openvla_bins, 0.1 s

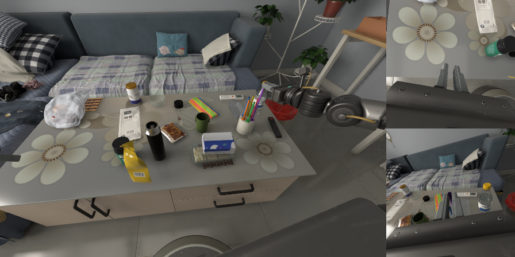R 318 -186 660, -35 -50 79, 93 -26 25, 8. L -578 94 486, 3 25 97, 100 4 -4, 14. Base. Camera 1098, 0 -70 -71

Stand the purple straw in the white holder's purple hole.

128 129 130 128 128 128 21 128 128 128 128 128 128 32 128 128 128
